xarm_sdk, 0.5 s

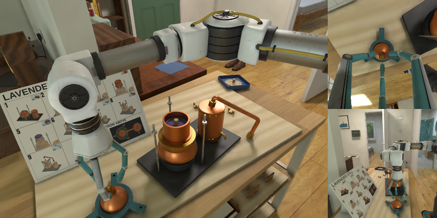R 500 239 864, 0 0 -100, -87 -50 0, 44, tips 0 -28 200, 25 14 199, -24 14 199. Base. Camera 145 322 1329, 63 -51 -58, -66 -75 -7
arm.set_servo_cartesian([500.2, 239.0, 864.4, 179.7, -0.1, -60.1])
arm.set_gripper_position(213)
arm.move_thumb(0.0, -28.3, 199.8)
arm.move_index(24.8, 14.2, 199.4)
arm.move_middle(-24.3, 14.0, 199.5)
base.move(0.0, 0.0, 0.0)

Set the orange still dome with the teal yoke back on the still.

arm.set_servo_cartesian([499.8, 239.9, 842.4, 179.7, 0.0, -60.0])
arm.set_gripper_position(215)
arm.move_thumb(0.0, -28.1, 199.8)
arm.move_index(24.7, 13.9, 199.5)
arm.move_middle(-24.7, 13.8, 199.8)
